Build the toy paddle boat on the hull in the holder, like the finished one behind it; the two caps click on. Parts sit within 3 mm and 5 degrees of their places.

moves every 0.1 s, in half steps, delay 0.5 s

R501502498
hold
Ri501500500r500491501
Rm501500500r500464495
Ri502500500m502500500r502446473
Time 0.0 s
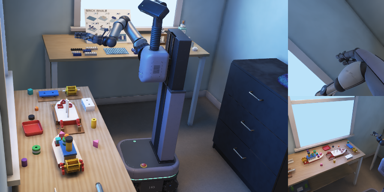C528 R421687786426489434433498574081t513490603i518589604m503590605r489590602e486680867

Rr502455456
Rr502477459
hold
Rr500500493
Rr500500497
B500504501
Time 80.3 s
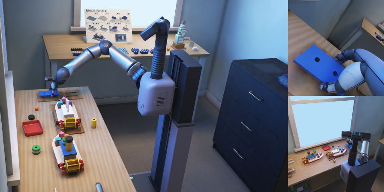C528 R387761728476597491467500594054t513506605i520572605m505572605r492534554e465686743

R532404446500462500500t501531494r500500498
R537398436500456500500
R538396434502454499500
R538398432502452499500r500501498
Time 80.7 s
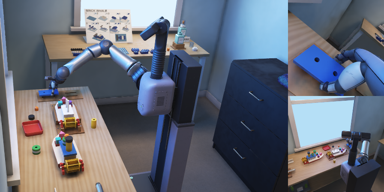C528 R387758727476597491465500594053t513506605i520572605m506572605r492534551e465685743

R538408434500452500500
R538420432500452500500
R538440432500452500500
R538458432500452500500t503530494r500501499
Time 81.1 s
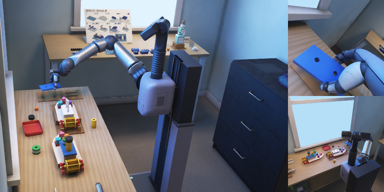C528 R392742719479597486446500584053t513506605i520572606m506572605r492534549e472679748

R538478432500452500500
R537490435500452500500
R537500435499452498500
R536504433499452498500
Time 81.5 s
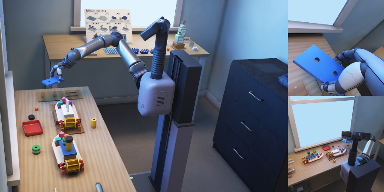C528 R398727708483597481425500566053t512506605i520572606m506572605r492535547e478674751

R538506432500452500500
R538506432500452500500
R538506432500452500500
R538506432499452498500
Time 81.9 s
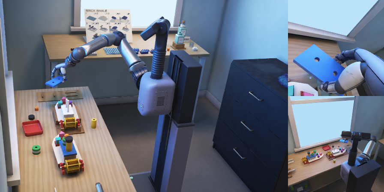C528 R405723697489597478410500543053t513506605i520572606m506572605r492536547e481674753

R536504433498452501500
R538506432498452501500
R537504435498454501500
R533504438500458500500
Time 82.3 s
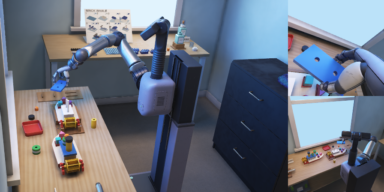C528 R411723685496597476401500516053t513506605i520572606m506572605r492536547e480674754

R528508448500466500500
R520516463500474500500
R514518477
R507514489499492498500
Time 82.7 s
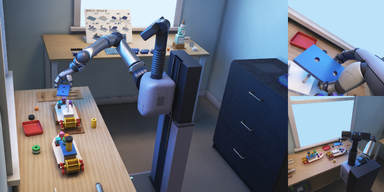C528 R417724674503597475401500489053t513506605i520572606m506572605r492536547e479675753

hold
hold
hold
hold
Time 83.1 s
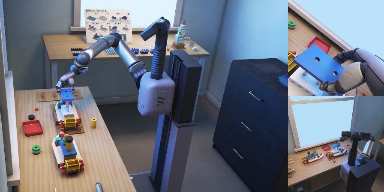C528 R421725666507597477405500470053t513506605i520572606m506572605r492536547e476675750

hold
hold
R500502500
hold
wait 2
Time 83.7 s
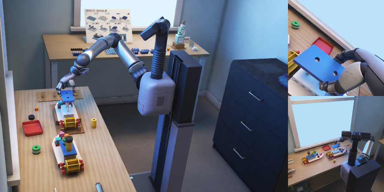C528 R422727666509597476405501468053t513506605i520572606m506572605r492536547e476676750

R504506499499500502500
R504510499497500503500
R504516499
R502518499
hold
R501508498
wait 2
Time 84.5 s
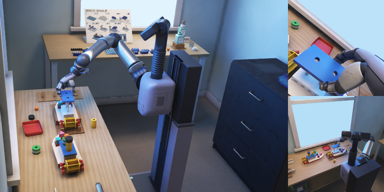C528 R422727666508597476405500468053t513506605i520572606m506572605r492536547e476676750

hold
R502504499
R502508499499500498500
R504514499
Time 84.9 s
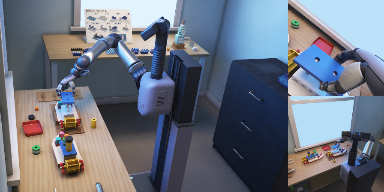C528 R422729666508596475405499468053t513506605i520572606m506572605r492536547e476677751

R502516499
R501516498
R501516498
R501516498
R502514499
R502510499
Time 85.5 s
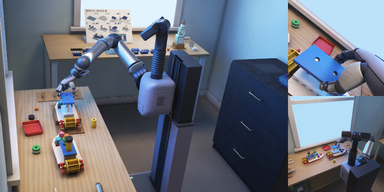C528 R422730666508596475405500468053t513506605i520572606m506572605r492536547e475677751

R502508499
R503508497
R501508498
R501508498
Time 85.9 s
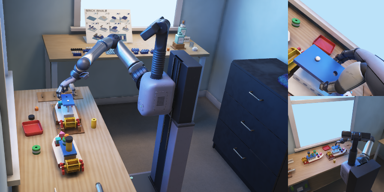C528 R422733666509596475405500468053t513506605i520572606m506572605r492536547e475678751

hold
hold
hold
R504520499
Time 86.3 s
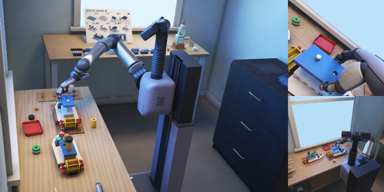C528 R422734666508596475405500468053t513506605i520572606m506572605r492536547e475678751

R504540499
R502556499498500501500
R501556498
R501546498
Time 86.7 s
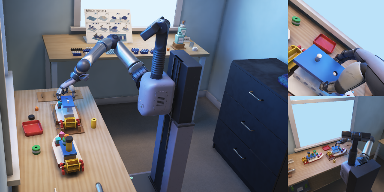C528 R422735666509596475405500468053t513506605i520572606m506572605r492536547e474678750

R501534498t500523497i499488499m499488498
R502522499t500508500i500496500m500496500
R502510499t500499500i500501500m500501500
Rt500498500i500502500m500502500
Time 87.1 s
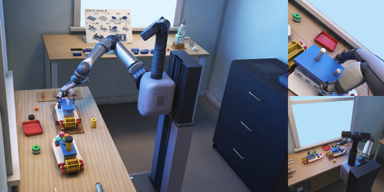C528 R422741666508596474405500468053t513506605i520572606m506572605r492536547e473679750

Rt500497500i500504500m500503500
Rt500496500i500504500m500504500
Rt500493500i500507500m500507500r500499504
Rt500496500i500504500m500504500r500498505
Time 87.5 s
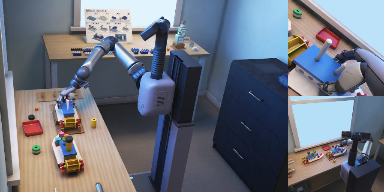C528 R422746666508596474405499468054t513505605i520572606m505572605r492536547e472681749

Ri500502500r500498506
Rt499501500r500499505
Rr500500504
hold
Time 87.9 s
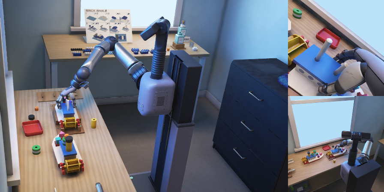C528 R422746666508596474405499468062t513501605i520577606m506576605r492536547e472681750

R501500498
hold
hold
hold
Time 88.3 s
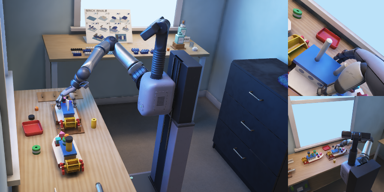C528 R422746666508596474405499468069t513498605i520580606m506580605r492534553e472681750

R506478498500502500500
R511454497500508500500
R525422492500518500500
R538402488498528499500t500504500i500497500m500496500
R548388487498536499500t500512500i500489500m500488500
R554384486496542499500e539448492
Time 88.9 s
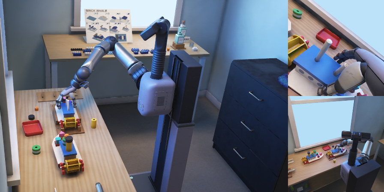C528 R422746666508596474405499468068t512499604i520580606m506580605r492534555e472681749

R556394485496544499500t500510500i500490500m500490500e532458488
R558412484496546499500t500504500i500496500e518470484
R558444484496546499500t500499500i499500500m500499500e508474477
R558476484496546501500t501507499i499497499m500496499e505470469
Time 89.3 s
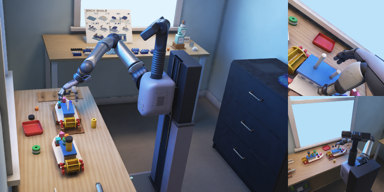C528 R426733664506596472402499478065t512500605i520578606m506578605r492534555e475677750

R558516484496544501500t500502500i500498500m500499500
R558546484496544501500t500509499i500494499m500495499
R558566484496546501500t500499500i501500500m500501500
R558576484496546501500t500498500i500501500
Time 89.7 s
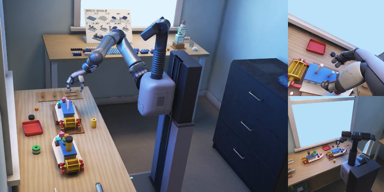C528 R435716662498595469400500504043t512511605i520568606m506566606r492534555e481669748

R558580484496546501500
R558582484496546501500
R558582484494546502500
R558582484495546504500
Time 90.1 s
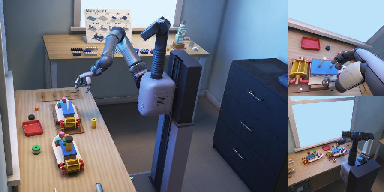C528 R444718660490594468404499529035t513516604i520564605m506563605r492534555e481664742

R554578484497544503500
R550570485497540503500
R538554488498530501500
R529540491498522501500
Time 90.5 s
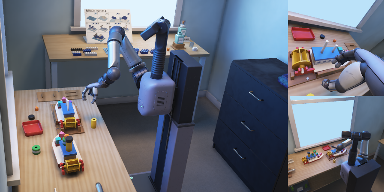C528 R454731658481593470415499553040t513513604i520566605m506565605r492534555e480658727

R518524497
R510512497498506501500
hold
hold
